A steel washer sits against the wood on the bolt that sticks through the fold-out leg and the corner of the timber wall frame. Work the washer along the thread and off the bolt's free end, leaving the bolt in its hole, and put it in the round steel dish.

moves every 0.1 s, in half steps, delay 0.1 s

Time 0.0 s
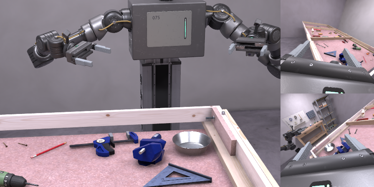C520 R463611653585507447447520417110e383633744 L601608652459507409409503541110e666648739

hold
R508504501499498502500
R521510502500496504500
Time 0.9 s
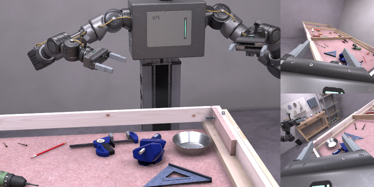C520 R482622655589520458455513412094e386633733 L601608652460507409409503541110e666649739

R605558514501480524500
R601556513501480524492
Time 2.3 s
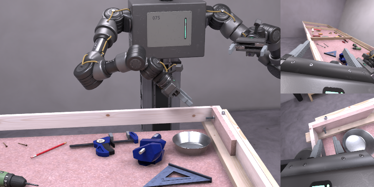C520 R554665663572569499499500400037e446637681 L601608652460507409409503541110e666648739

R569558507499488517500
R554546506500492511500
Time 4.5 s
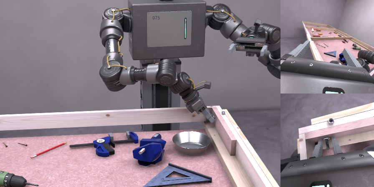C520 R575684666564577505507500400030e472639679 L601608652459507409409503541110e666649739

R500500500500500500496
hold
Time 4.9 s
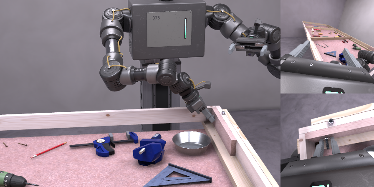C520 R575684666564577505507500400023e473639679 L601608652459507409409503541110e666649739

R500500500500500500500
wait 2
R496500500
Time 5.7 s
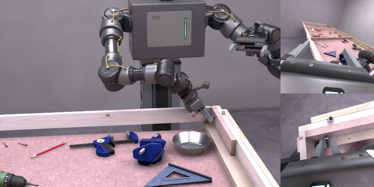C520 R573684666564577504507500400023e471639679 L601608652459507409409503541110e666649739

R470500498
R470502498
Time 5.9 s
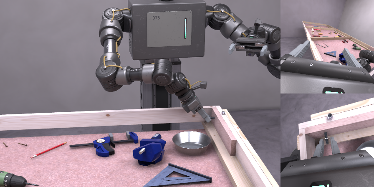C520 R570684665564577504507500400023e468639679 L601608652459507409409503541110e666649739

R470500498
R475500498
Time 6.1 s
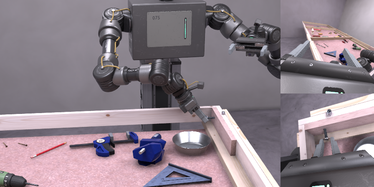C520 R567684665564577504507500400023e466639679 L601608652459507409409503541110e666649739

R483500499
R491500501
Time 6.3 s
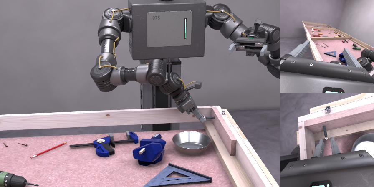C520 R565684665564577504507500400023e463639679 L601608652459507409409503541110e666649739

hold
hold
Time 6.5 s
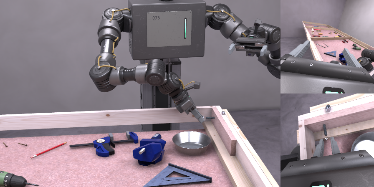C520 R564684665564577505507500400023e462640680 L601608652459507409409503541110e666649739

hold
R496494490500504500500
R491488476501508503500
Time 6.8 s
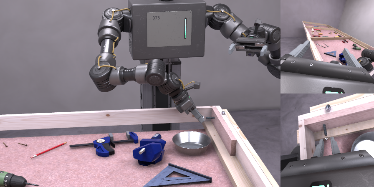C520 R564684665564577504507500400023e462640680 L601608652459507409409503541110e666649739

R480482455501514507500
R472482434501518509500
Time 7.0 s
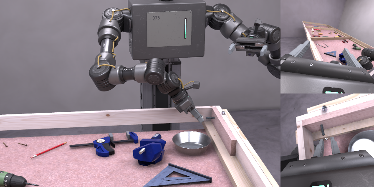C520 R563683662563577503503501400023e462639679 L601608652459507409409503541110e666649739

R461488412500524511500
R456500399502530512500
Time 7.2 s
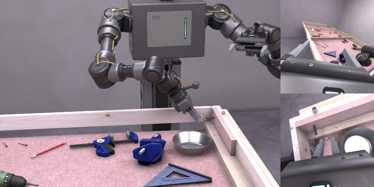C520 R560681654561579499496501400023e462635678 L601608652459507409409503541110e666649739

R456516403502530512500
R461530414500528511500
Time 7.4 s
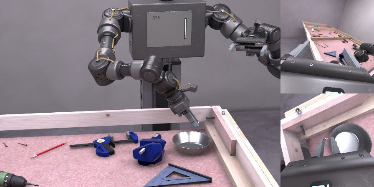C520 R555681644557582493486502401023e462632676 L601608652459507409409503541110e666649739

R468542432501524509500
R477550451501520509500
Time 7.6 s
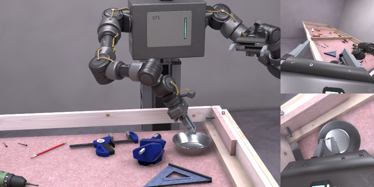C520 R551685635553584488477501403023e462630676 L601608652459507409409503541110e666649739

R485550470499516506500
R492544483499514506500
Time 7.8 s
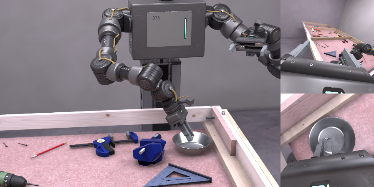C520 R549690631550585485470501405023e464630676 L601608652459507409409503541110e666648739

R495532491500510504500
R497520497499506502500
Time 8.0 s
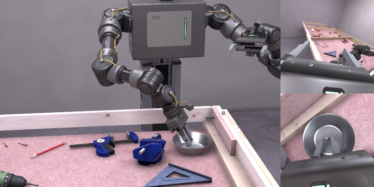C520 R548694630547586483466500406023e465632676 L601608652459507409409503541110e666648739

R499510497
hold
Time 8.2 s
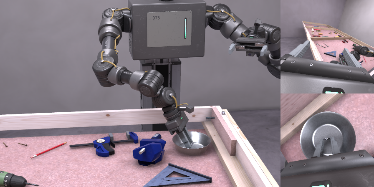C520 R548696629547587482464500407023e466633676 L601608652459507409409503541110e666648739

hold
hold
R499498502500500500513
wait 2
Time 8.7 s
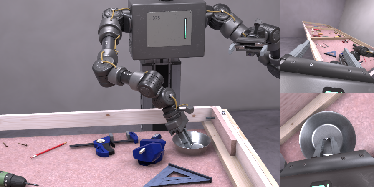C520 R548696629547586482464500407023e465633677 L601608652459507409409503541110e666649739

R500500500
hold
hold
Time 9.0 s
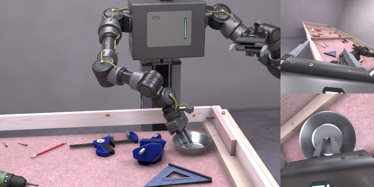C520 R548696629547586482464500407023e465633677 L601608652459507409409503541110e666649739

hold
hold
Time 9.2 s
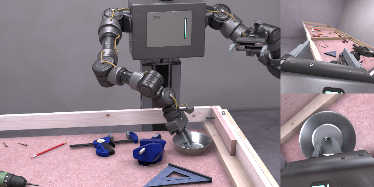C520 R548696629547586482464500407035e465633677 L601608652459507409409503541110e666649739

R500494500500500500505
R497484501501500498500
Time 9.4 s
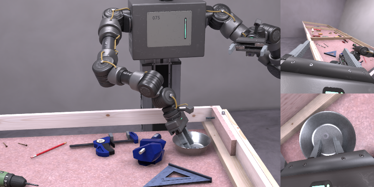C520 R548696629547586482464500407036e465633677 L601608652459507409409503541110e666649739

R492466503498500495505
R487446505497500492500
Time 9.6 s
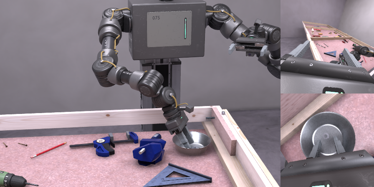C520 R548695629547586482464500407041e465633676 L601608652459507409409503541110e666649739

R479426508496500490505e452490501
R469412511495500487500e439490505
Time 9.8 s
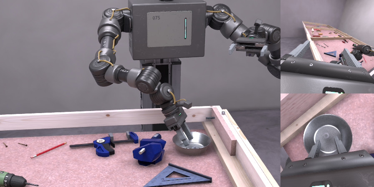C520 R547690630550585481464500407046e461632676 L601608652459507409409503541110e666649739

R466410514496500485505
R466420514496500485500
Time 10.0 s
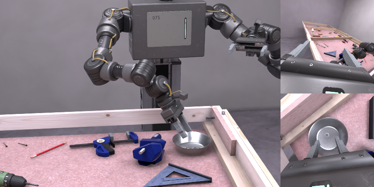C520 R544681631553582479464500407051e455631677 L601608652459507409409503541110e666649739

R471438512496500490504
R479458508499500493500
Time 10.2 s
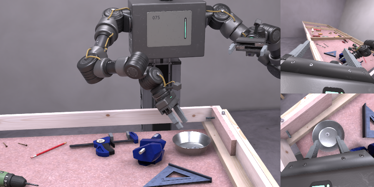C520 R540672632557579478464500407056e449629677 L601608652459507409409503541110e666649739

R490478504500498496500
R497492501
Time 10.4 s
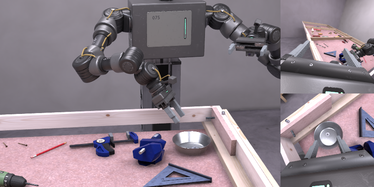C520 R538668633559577477464500407060e445628678 L601608652459507409409503541110e666649739

R500498500
hold
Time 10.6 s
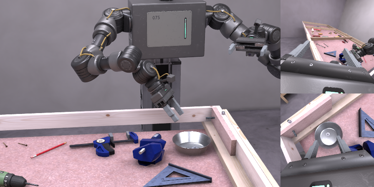C520 R537667633560576477464500407060e444628678 L601608652459507409409503541110e666649739

hold
hold
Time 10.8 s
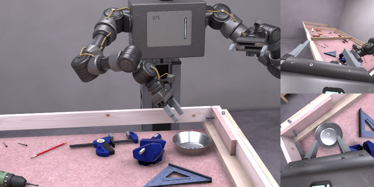C520 R537667633560576477465500406060e444628678 L601608652459507409409503541110e666649739

hold
hold
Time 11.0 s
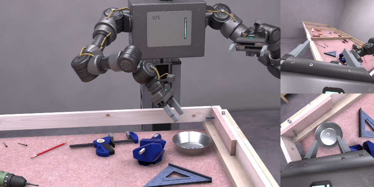C520 R537667633560576477465500407060e444628678 L601608652459507409409503541110e666649739

hold
hold
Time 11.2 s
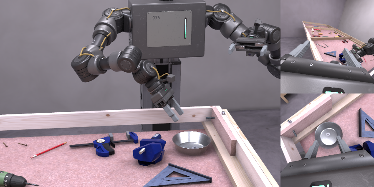C520 R537667633560577477465500407060e444628678 L601608652459507409409503541110e666649739

hold
hold
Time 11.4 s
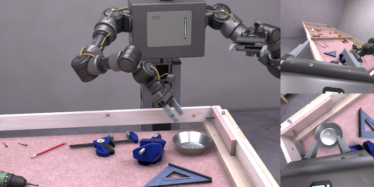C520 R537667633560577477465500407060e444628678 L601608652459507409409503541110e666649739

done
